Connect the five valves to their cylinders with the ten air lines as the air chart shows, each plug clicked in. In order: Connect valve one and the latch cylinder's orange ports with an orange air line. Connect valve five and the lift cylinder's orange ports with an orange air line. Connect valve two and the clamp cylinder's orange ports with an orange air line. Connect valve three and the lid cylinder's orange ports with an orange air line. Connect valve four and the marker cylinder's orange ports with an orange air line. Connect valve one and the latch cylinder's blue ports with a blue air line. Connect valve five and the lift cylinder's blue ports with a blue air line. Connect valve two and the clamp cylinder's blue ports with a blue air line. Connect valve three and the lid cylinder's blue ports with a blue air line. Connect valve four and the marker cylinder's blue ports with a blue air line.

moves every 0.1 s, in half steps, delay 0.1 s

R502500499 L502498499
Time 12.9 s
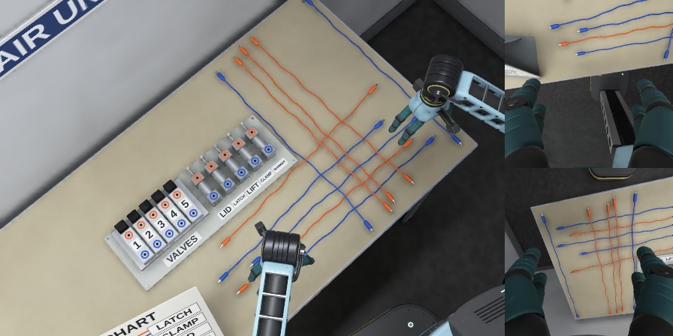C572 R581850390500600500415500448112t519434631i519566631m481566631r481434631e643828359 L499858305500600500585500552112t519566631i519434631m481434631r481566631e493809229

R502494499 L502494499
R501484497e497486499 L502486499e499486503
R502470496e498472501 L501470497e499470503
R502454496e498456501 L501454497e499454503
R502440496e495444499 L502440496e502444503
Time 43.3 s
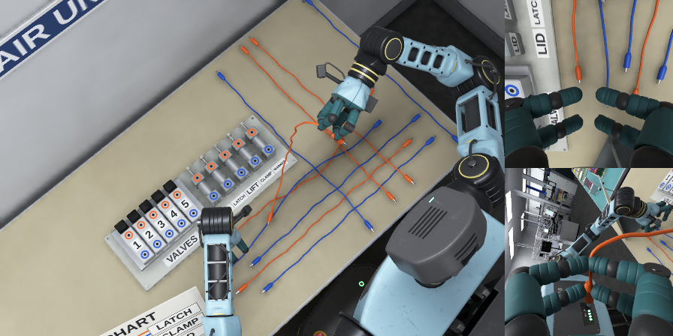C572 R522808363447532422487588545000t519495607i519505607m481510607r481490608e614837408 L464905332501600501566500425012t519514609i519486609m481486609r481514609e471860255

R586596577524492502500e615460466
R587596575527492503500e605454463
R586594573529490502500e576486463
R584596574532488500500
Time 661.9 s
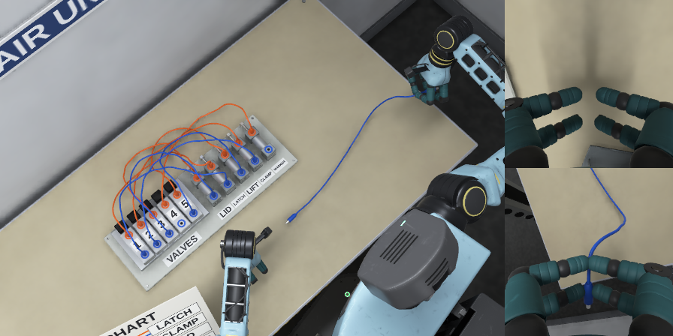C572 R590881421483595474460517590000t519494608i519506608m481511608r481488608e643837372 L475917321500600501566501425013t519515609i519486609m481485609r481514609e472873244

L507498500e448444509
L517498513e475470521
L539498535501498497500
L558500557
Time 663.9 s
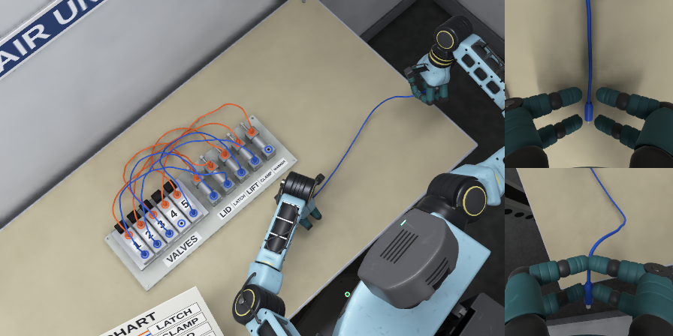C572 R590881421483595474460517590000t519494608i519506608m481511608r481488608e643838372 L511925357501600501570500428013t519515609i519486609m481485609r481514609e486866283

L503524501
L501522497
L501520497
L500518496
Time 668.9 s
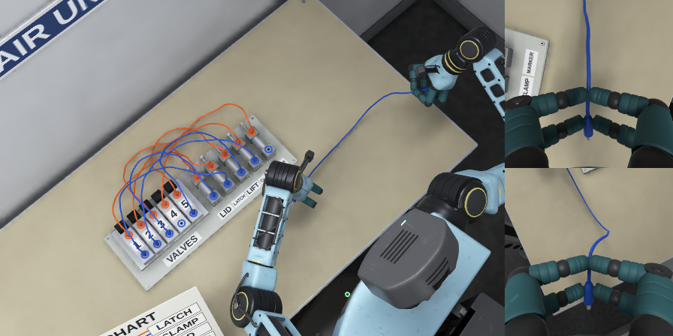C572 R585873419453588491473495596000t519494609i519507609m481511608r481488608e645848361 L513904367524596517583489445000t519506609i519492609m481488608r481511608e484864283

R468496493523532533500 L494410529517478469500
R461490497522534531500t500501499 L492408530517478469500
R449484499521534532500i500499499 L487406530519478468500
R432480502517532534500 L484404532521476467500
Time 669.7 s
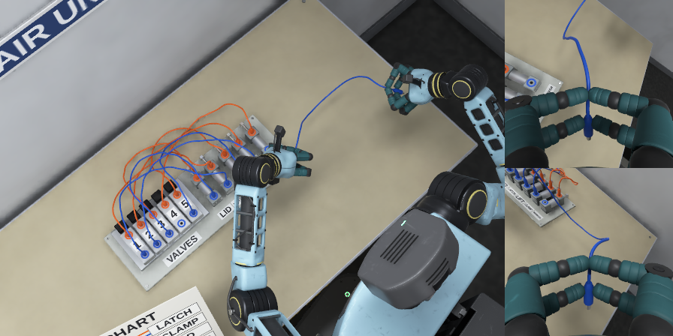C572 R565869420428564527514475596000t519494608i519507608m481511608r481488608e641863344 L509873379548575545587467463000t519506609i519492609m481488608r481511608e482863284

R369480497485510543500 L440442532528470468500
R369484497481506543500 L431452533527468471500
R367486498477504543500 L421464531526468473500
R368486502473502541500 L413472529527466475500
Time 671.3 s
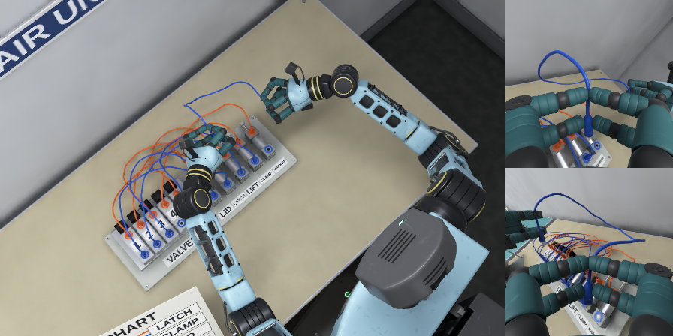C572 R487875412407535490506542591000t519494608i519506608m481511608r481488608e599873375 L456865394514526596591458498000t519506609i519492609m481488608r481511608e483870276

R478558466530516513500t500503498 L459530480524474534500
R479544475537522516500i500496497m500496498 L457522474526474533500
R483536482540522518500 L455516466525470532500e518530462
R488532486543522519500r500504497 L453516458524468530500e516528459
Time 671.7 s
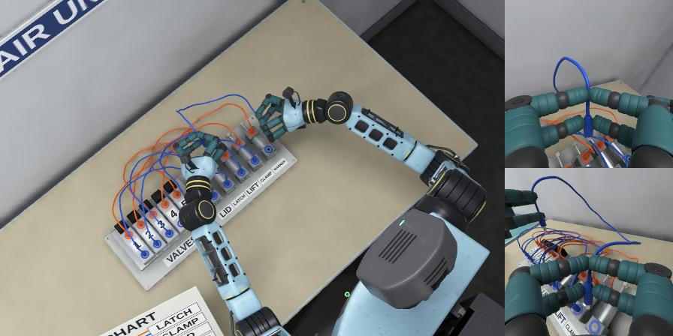C572 R483884407404529503511527596000t519495609i519506609m481511608r481488608e600879366 L449869392496514599597476507000t519506609i519492609m481488608r481511608e487874272

R496530489543522519500 L452518449521466529500
R503532489542522517500 L454522441519464526500
R510534490539526517500 L457532430516460523500
R516536488534532515500 L460542422514458520500
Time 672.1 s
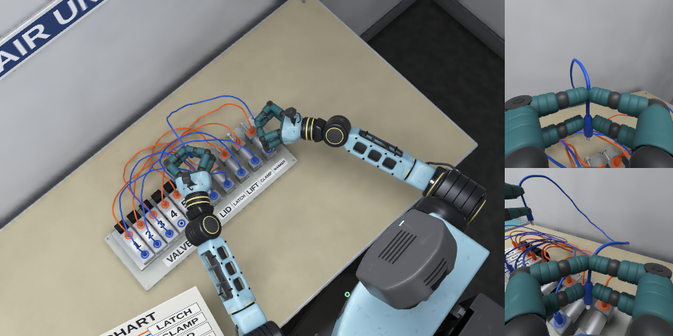C572 R482889406403516520521505598000t519495609i519506609m481511608r481488608e601883358 L440872384476500597597490524000t519506609i519492609m481488608r481511608e489879264

R520532486527538515500 L465554414509456516500
R522528485520542514500 L468566408503456512500
R519522485510546513500r500504498 L474578402495456507500
R517518486503546512500t500502499i500497498m500498499r500502499 L480586401490456503500
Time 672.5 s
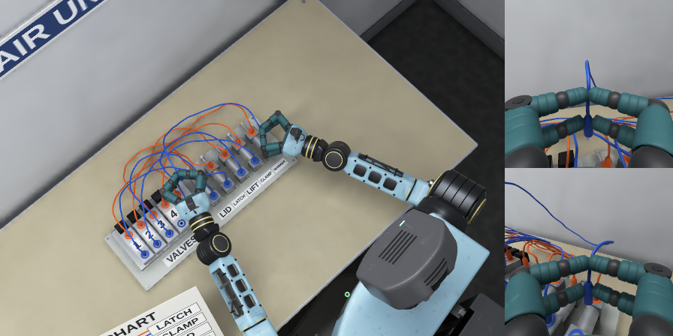C572 R485894405409504541541493591000t519495609i519506609m481511608r481488608e603885347 L434881370454493588589497546000t519506609i519492609m481488608r481511608e496884256

R516522484497540511500t500501499i500499499 L487588406487460501500
R515526482496532509500t500500499r500502499 L491584413486464499500
R512526484497522506500m500498499 L495568431485474497500
R508522486 L498548453489482497500
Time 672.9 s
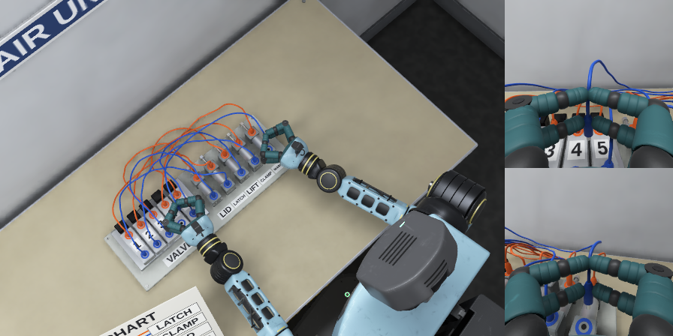C572 R488898403420499560560497580000t519494609i519507609m481511609r481488609e597888331 L431895355436499577577501564000t519506609i519492609m481488608r481511608e510887252

R507514492498506501500 L498526473
R503506494498502501500 L499514487497494499500
R501502497
hold
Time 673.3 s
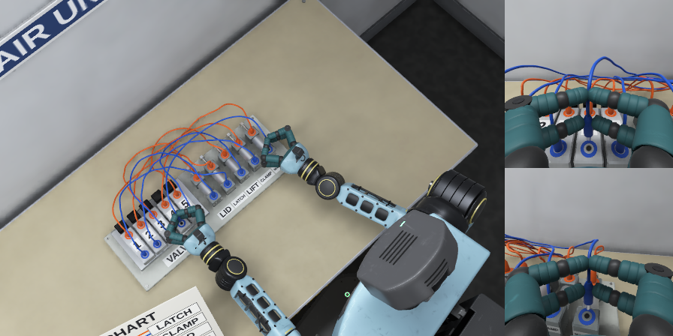C572 R489900402422499563563498578000t519494608i519507609m481511609r481488609e597888329 L430900350432502573573503568000t519506609i519492609m481488608r481511608e516888251

L503498498
hold
hold
hold
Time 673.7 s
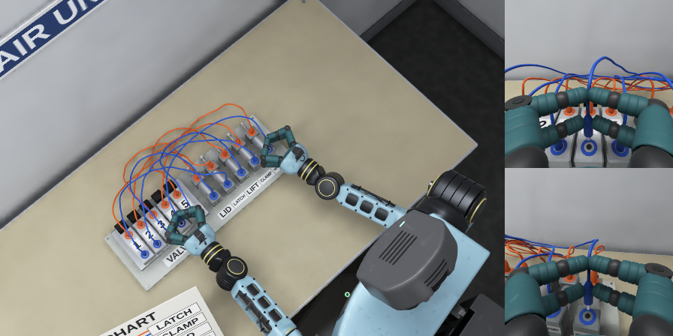C572 R488901402422499563563498578000t519494608i519507609m481511609r481488609e596888329 L430900350431502573573503569000t519506609i519492609m481488608r481511608e516887252

hold
R502498499 L502498499
R503498501
hold
L502498499
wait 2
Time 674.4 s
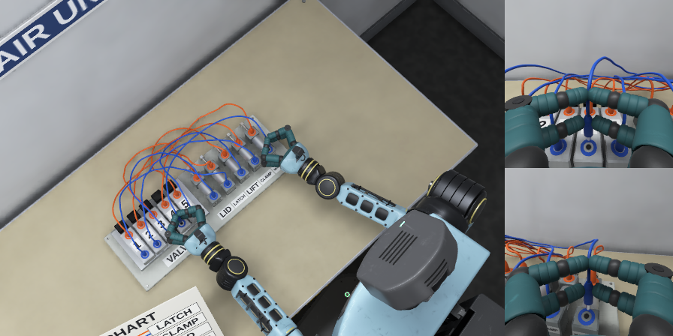C572 R489901402422499563563498578000t519494608i519507609m481511609r481488609e597888329 L430900350431502573573503569000t519506609i519492609m481488608r481511608e517887252

R500502496505500504500 L501502497
R501504495507500508500 L501508497
R503508494510500510500 L501512497
R505510493510500510500 L500512500
R506512494 L499514498
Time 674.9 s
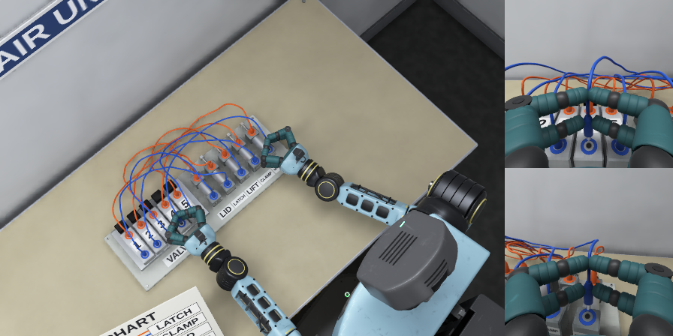C572 R489901401422494563563498578000t519494608i519507609m481511609r481488609e599888334 L430901350431502573573503569000t519506609i519492609m481488608r481511608e516888251

R504512495505500504500 L501514497
R502512496 L501514497
R501514497 L502512499
R500512500 L500512500
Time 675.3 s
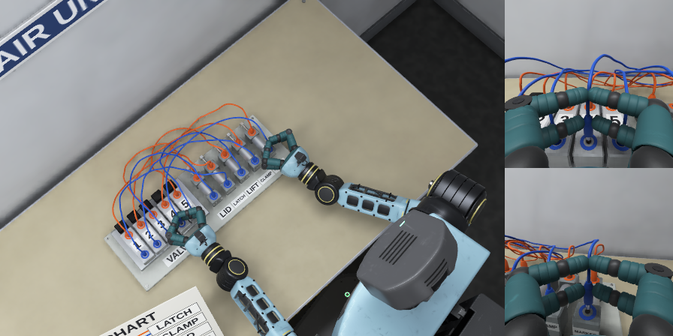C572 R489903401423490562563497578000t519494608i519507609m481511609r481488609e600887339 L430903350431502573573503569000t519506609i519492609m481488608r481511608e513888250

R500512500i500498499 L500512500
R500510500 L501512497
R501508497 L501512497501500497500
hold
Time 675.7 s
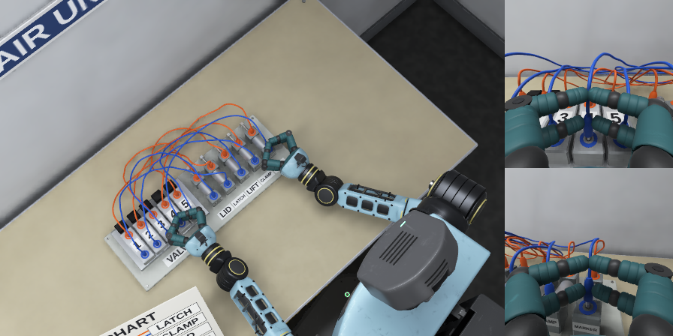C572 R489905401423490562563497578000t519494608i519507609m481510608r481489608e599887340 L430905350431502573573503569000t519506609i519492609m481488608r481511608e511888249

hold
hold
R500500500 L502504499
hold
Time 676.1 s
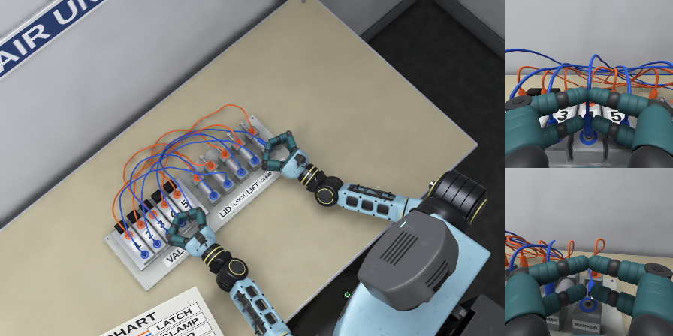C572 R489906401422490562563497578000t519494608i519507609m481509608r481490608e599887340 L430906350431503573573502569000t519506609i519492609m481488608r481511608e511888249

hold
hold
Le485500490
Le474500483
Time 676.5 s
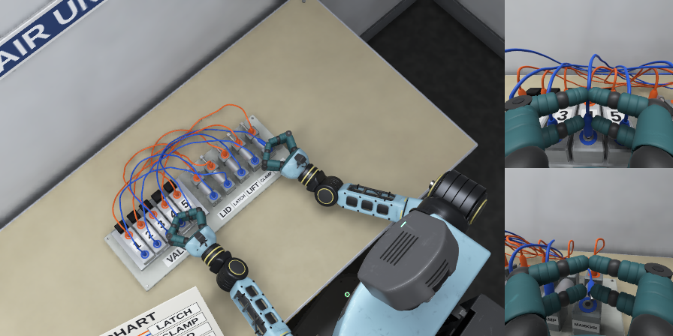C572 R489906401422490562563497578000t519494608i519507609m481509608r481490608e599887341 L430906350431503573573502569000t519506609i519492609m481488608r481511608e511888249

Le464498477
Le455496473
Le449494472
Lt500499498i500502498m500503498r500498498
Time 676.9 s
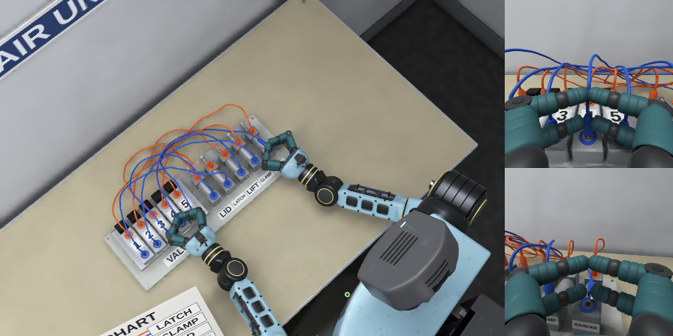C572 R489906401422490562563497578000t519494608i519507609m481509608r481490608e599887341 L430906350431503573573502569000t519506609i519492609m481488608r481510608e507887247

Lt500504500i500497500m500499500r500501500
Lt500508500i500493500m500497500r500504500
Lt500508501i500493501m500497501r500504501
Lr500504501
